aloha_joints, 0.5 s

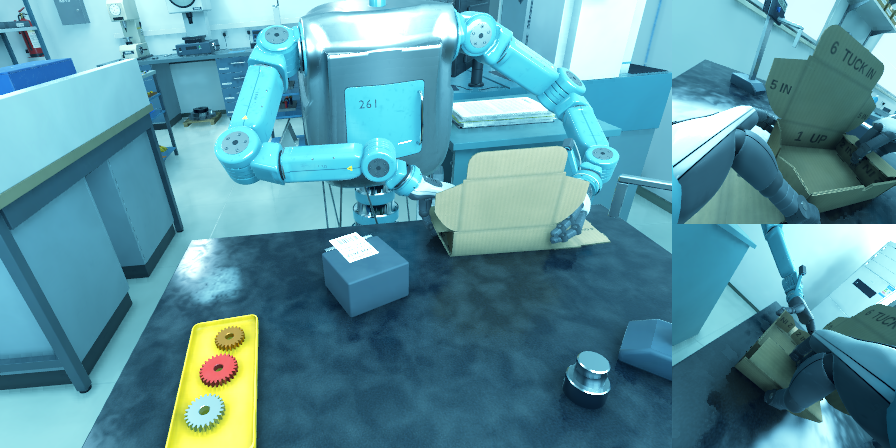R joints 63 25 -80 104 63 -43 -10, 414 61 36, 5 20 -98, 13 97 20, 18, tips 16 22 125, 17 65 123, 6 45 62. L joints 8 60 -24 94 142 -36 -25, 439 251 40, -8 -91 -41, -100 9 0, 96, tips 15 22 117, 20 -118 117, 4 -115 121. Torso joints 245. Base. Camera 1129 -250 477, -87 9 -48, 15 99 -8
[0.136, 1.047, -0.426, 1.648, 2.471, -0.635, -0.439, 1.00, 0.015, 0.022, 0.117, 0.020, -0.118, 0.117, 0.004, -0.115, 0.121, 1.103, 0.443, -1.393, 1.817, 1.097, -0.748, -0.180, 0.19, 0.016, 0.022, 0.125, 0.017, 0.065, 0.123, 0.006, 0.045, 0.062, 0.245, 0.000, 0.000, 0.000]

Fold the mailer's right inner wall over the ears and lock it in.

[0.133, 1.047, -0.426, 1.653, 2.471, -0.634, -0.439, 1.00, 0.016, 0.018, 0.119, 0.021, -0.116, 0.118, 0.004, -0.113, 0.121, 1.042, 0.510, -1.367, 1.826, 1.225, -0.594, -0.338, 0.05, 0.016, 0.034, 0.122, 0.017, 0.061, 0.123, 0.006, 0.045, 0.063, 0.245, 0.000, 0.000, 0.000]
